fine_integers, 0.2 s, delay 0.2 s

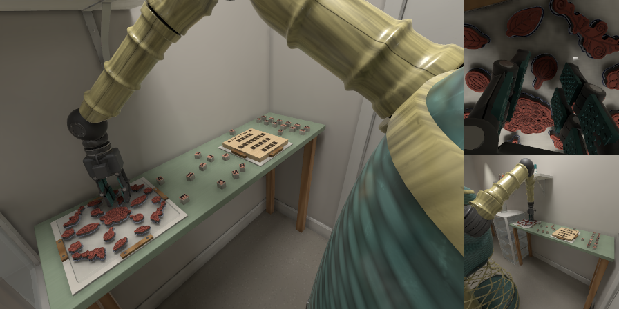R 781 84 43, -4 3 -100, -49 -87 -1, 35. Base. Camera 158 164 453, 64 -58 -51, -70 -71 -8
78084,8441,4274,-30234,7863,697,3544,0,0,0

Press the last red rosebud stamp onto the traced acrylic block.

75272,9180,9494,-30279,7876,608,7347,3,1,3
